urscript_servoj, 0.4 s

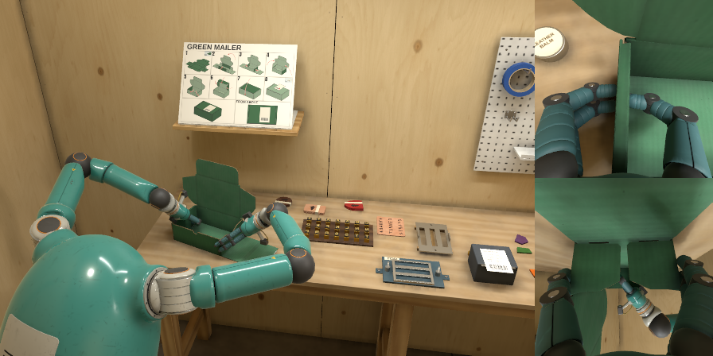R joints 98 70 -66 92 -48 55 28, 562 -80 869, -1 79 -62, -100 -2 -1, 126, tips 0 -81 142, 12 79 144, -12 83 142. L joints 127 64 -100 117 -126 64 6, 597 125 837, 62 -4 -78, 0 -100 4, 9, tips 0 11 126, 12 -15 129, -12 -15 129. Torso joints 347. Base. Camera -609 -904 1863, 76 44 -47, 49 -87 -2
servoj([1.7060, 1.2148, -1.1493, 1.6043, -0.8356, 0.9542, 0.4866]) # right
rq_move(0) # right
set_thumb([0.000, -0.081, 0.142]) # right
set_index([0.012, 0.079, 0.144]) # right
set_middle([-0.012, 0.083, 0.142]) # right
servoj([2.2101, 1.1227, -1.7525, 2.0500, -2.1945, 1.1119, 0.0982]) # left
rq_move(237) # left
set_thumb([0.000, 0.011, 0.126]) # left
set_index([0.012, -0.015, 0.129]) # left
set_middle([-0.012, -0.015, 0.129]) # left
set_torso([0.347])
set_base([0.000, 0.000, 0.0000])

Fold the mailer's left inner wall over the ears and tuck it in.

servoj([1.7088, 1.2083, -1.1493, 1.5925, -0.8343, 0.9609, 0.4835]) # right
set_thumb([0.000, -0.079, 0.143]) # right
set_middle([-0.012, 0.081, 0.143]) # right
servoj([2.1663, 1.1103, -1.7696, 2.0571, -2.2968, 1.0986, 0.1523]) # left
rq_move(255) # left
set_thumb([0.000, 0.010, 0.127]) # left
set_index([0.012, -0.011, 0.128]) # left
set_middle([-0.012, -0.011, 0.128]) # left
